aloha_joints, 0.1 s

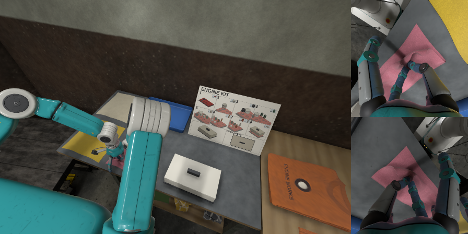R joints 134 30 -143 118 -50 24 158, 382 -151 32, 1 0 -100, 7 100 0, 0, tips 0 -8 126, 76 0 122, 0 4 127, -80 0 120. L joints 122 15 -117 90 -55 48 157, 407 -26 31, 1 0 -100, 19 98 0, 0, tips 0 5 124, 75 0 122, 0 -8 126, -80 0 120. Torso joints 362. Base. Camera 55 -373 782, 68 12 -72, 20 -98 3
[2.124, 0.254, -2.044, 1.572, -0.964, 0.839, 2.742, 0.00, 0.000, 0.005, 0.124, 0.075, 0.000, 0.122, 0.000, -0.008, 0.126, -0.080, 0.000, 0.120, 2.339, 0.524, -2.496, 2.064, -0.876, 0.427, 2.763, 0.00, 0.000, -0.008, 0.126, 0.076, 0.000, 0.122, 0.000, 0.004, 0.127, -0.080, 0.000, 0.120, 0.362, 0.000, 0.000, 0.000]

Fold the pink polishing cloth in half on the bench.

[2.131, 0.254, -2.048, 1.593, -0.969, 0.825, 2.758, 0.00, 0.000, -0.008, 0.116, 0.076, 0.000, 0.122, 0.000, 0.015, 0.111, -0.085, 0.000, 0.118, 2.348, 0.514, -2.502, 2.081, -0.878, 0.409, 2.777, 0.00, 0.000, 0.011, 0.115, 0.076, 0.000, 0.122, 0.000, -0.020, 0.114, -0.084, 0.000, 0.118, 0.362, 0.000, 0.000, 0.000]
